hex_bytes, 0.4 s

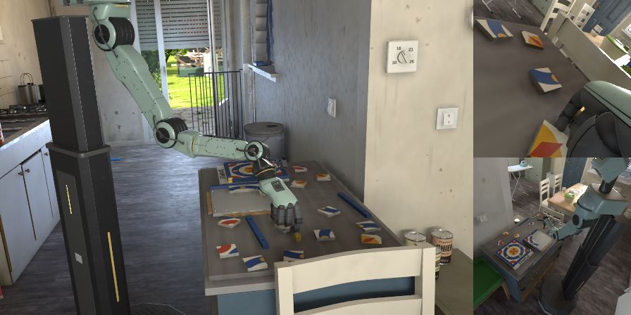R 130 601 1257, 1 100 -1, 49 -1 -87, 31, tips 21 22 132, 21 91 133, 8 52 83, -14 49 74. Base. Camera 617, -1 27 96, 100 5 0

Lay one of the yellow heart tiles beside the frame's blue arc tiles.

8017EE71D8028017E5DBF8008008008008008008008017C68008117C9800800800
